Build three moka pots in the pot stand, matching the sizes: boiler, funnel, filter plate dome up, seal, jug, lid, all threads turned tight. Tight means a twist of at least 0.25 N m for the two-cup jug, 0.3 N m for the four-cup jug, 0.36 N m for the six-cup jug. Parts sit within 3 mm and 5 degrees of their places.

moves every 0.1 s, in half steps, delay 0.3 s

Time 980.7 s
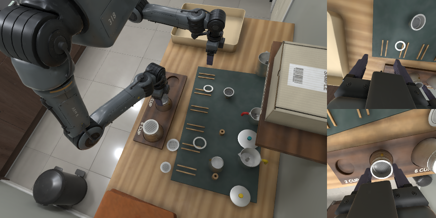C563 R467723372500600500467500406062e412647303 L532704415500600500465500406076e448648447

hold
R498500502500500500500
R500500500
hold
hold
hold
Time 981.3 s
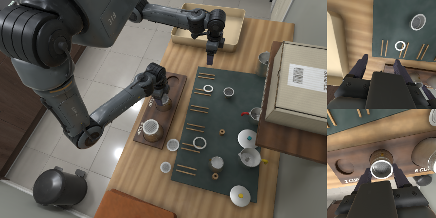C563 R467723372500600500467500406072e412648304 L532704415500600500465500406076e448648447

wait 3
R502486489
R505472471
R511478433502500500500
R518494400
R521506383
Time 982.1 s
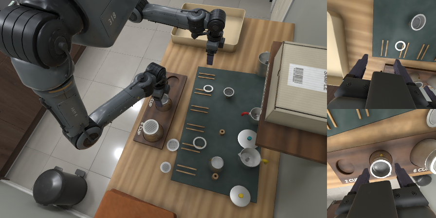C563 R468721370500600500467500406074e411647303 L532704415500600500465500406076e448648447

R525514380500500498500
R524520378502502498500
R522524377e476498540
R519538385
R522550399
